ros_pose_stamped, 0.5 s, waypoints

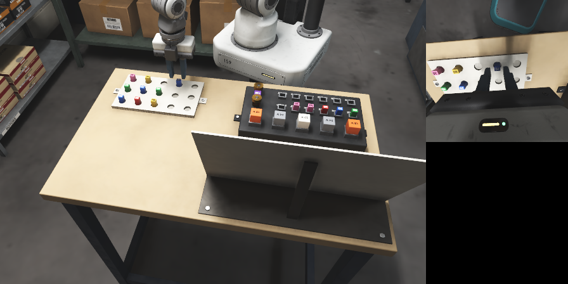R 381 -95 54, 0 0 -100, -38 93 0, 27. Base. Camera 1002 433 679, -54 -36 -76, -53 85 -2
pose: {position: {x: 0.3812, y: -0.0952, z: 0.0541}, orientation: {x: 0.192, y: -0.981, z: -0.001, w: 0.000}}
gripper: {position: 0.0266}
base: {forward: 0.0000, left: 0.0000, turn_left: 0.000}

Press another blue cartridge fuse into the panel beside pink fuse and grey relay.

pose: {position: {x: 0.3814, y: -0.0954, z: 0.0514}, orientation: {x: 0.194, y: -0.981, z: 0.002, w: 0.000}}
base: {forward: 0.0001, left: 0.0000, turn_left: 0.000}
